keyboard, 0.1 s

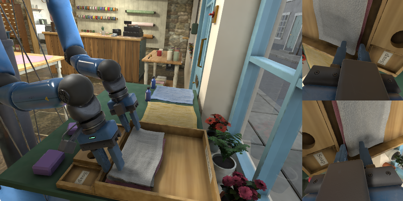R -83 358 363, 36 93 -6, 92 -37 -17, 32. L -49 359 558, 37 93 -6, -91 37 17, 32. Base. Camera 1189, 2 40 91, 100 -6 0

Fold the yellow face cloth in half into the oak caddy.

R> r5 L> a1 r5
